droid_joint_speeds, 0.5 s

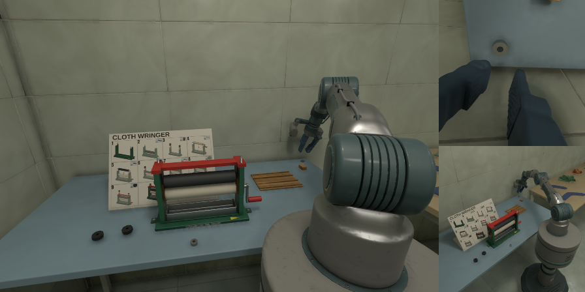R joints 15 71 42 18 55 -25, 832 -149 73, 27 19 -94, -5 98 18, 25. Torso joints 197. Base. Camera -294 220 481, 94 8 -33, 8 -100 -2

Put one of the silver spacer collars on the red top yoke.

[0.01, 0.16, -0.08, 0.02, -0.07, -0.04, 0.73, 0.000, 0.000, 0.000, 0.000]
